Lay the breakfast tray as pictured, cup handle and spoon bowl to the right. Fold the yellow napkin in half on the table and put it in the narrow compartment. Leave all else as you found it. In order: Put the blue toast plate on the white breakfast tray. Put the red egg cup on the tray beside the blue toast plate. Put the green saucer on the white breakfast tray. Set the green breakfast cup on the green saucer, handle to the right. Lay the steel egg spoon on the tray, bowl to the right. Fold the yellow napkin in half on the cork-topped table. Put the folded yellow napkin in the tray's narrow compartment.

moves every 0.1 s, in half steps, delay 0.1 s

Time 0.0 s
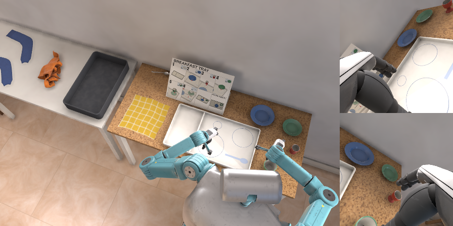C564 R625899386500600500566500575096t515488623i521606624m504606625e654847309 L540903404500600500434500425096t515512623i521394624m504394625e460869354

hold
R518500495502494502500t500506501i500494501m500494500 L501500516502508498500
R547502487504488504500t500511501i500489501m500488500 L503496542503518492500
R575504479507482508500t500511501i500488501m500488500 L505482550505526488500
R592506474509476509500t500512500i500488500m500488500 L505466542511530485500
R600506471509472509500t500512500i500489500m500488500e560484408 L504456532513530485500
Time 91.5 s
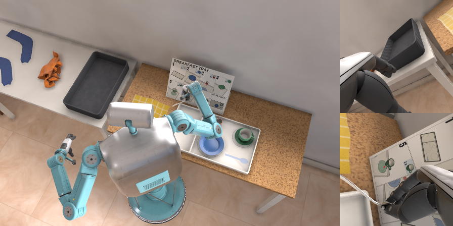C564 R516933492507598482461519590000t515538624i522551626m505552625e548915422 L332929408501597526497526403096t515512623i521394624m504394625e359900309

R571494491498480498500
R544496494498486498500
R520498498
hold
hold
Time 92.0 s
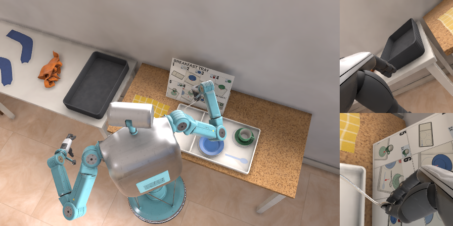C564 R527932490510598482452520585000t515538624i522551626m505552625e551912418 L332929408501597526497526403096t515512623i521394624m504394625e359900309

hold
B499500497
B498499489
B496498478
B494498467
B493497457
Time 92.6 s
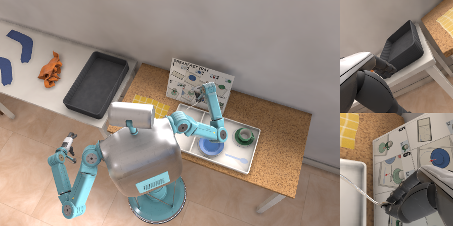C564 R531932487509598482455521587000t515538624i522551626m505552625e553912414 L334929411502597526494526404096t515512623i521394624m504394625e357900311

B492497448
B490496440
B488496434
R499500498t503512497i498491496m500495498 B488496430
B487496426
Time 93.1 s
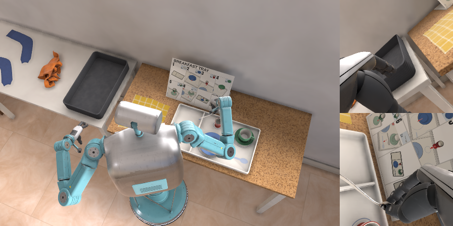C564 R556932463505598480475520595000t515538624i522551626m505552625e562912387 L348929430507597525474526407096t515512623i521394624m504394625e349900327

B487495425
B487495425
B488496427
B488496431
B489496437
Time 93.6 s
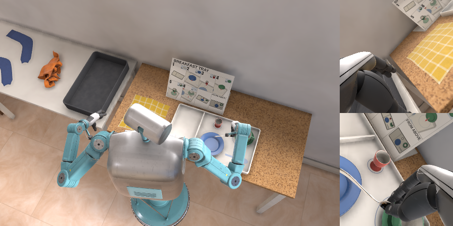C564 R583932417499598480505520598000t516538624i520552626m505552625e564912340 L375929452514597521446526420096t515512623i521394624m504394625e343900356

B491497444
B492497453
B493498462
R500500500 B495498472
B498499483
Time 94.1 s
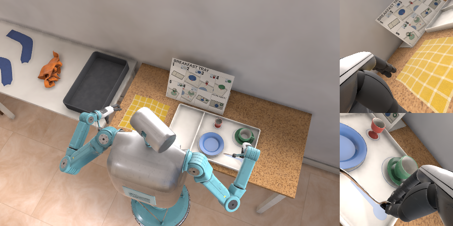C564 R591932389495598480523520595000t516538624i520552626m505552625e560912319 L392929460518597518433526431096t515512623i521394624m504394625e344900369

hold
hold
hold
hold
hold
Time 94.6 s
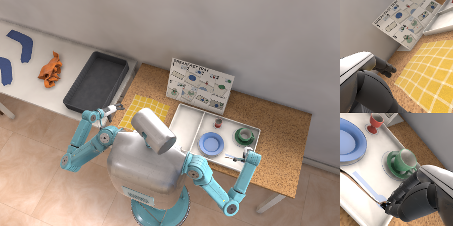C564 R592932384495598480526521594000t516538624i520552626m505552625e559912316 L395929461518597518431526433096t515512623i521394624m504394625e345900372

hold
R508520515t501511496m500496498
R515542531
R520554541
R521560544
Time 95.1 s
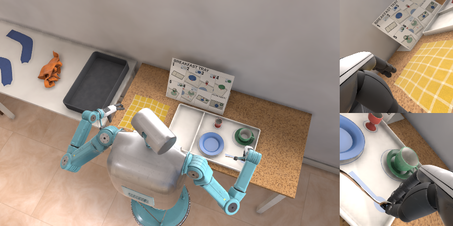C564 R594938388494598480526521594000t515538624i520552626m504552625e559913318 L395929461518597518431526433096t515512623i521394624m504394625e345900372

R514560530
R507554514501502498500
R502544504
R500534500500500500500
R500528500
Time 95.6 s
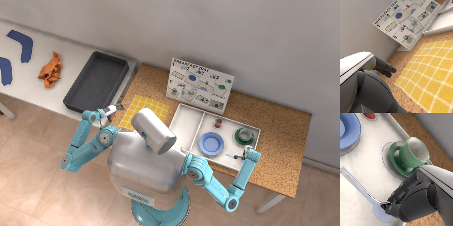C564 R597952394494598480526521594000t515538624i520552626m504552625e559916321 L395929461518597518431526433096t515512623i521394624m504394625e345900372

R500524500
R500514500
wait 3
Rt501506498i500495498m500498499
Rt499500500i500499500m500499500
Rt500499500i500501500m500501500
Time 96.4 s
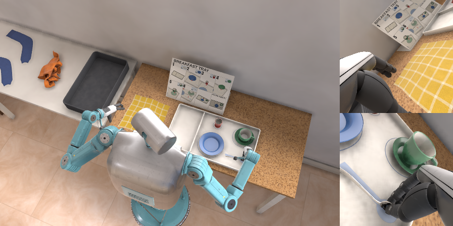C564 R597956394494598480526521594000t515538624i520552626m504552625e557917321 L395929461518597518431526433096t515512623i521394624m504394625e345900372

Rt500499500i500502500m500502500
Rt500498500i500502500m500503500
Rt500497500i500503500m500503500
Rt500492500i500510500m500509500
Rm500509500
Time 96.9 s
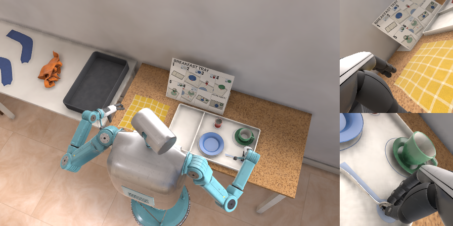C564 R597956394494598480526521594005t515535625i521555626m504555625e557917321 L395929461518597518431526433096t515512623i521394624m504394625e345900372

Rt500496500
hold
hold
hold
R500492500
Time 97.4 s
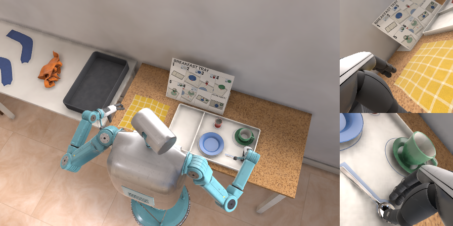C564 R597956394494598480526521594020t515529625i521564626m504564625e557917321 L395929461518597518431526433096t515512623i521394624m504394625e345900372

R500480500
R497468500
R496458502
R490460505
R482472509
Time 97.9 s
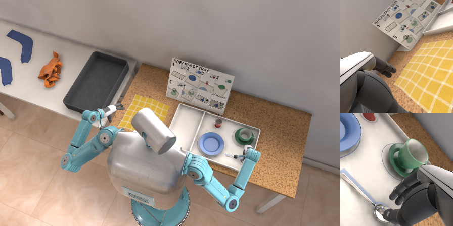C564 R596948394495598480526521594020t515529625i521564626m504564625e559915321 L395929461518597518431526433096t515512623i521394624m504394625e345900372

R482484506
R490494502
hold
hold
hold
R474504499503504500500
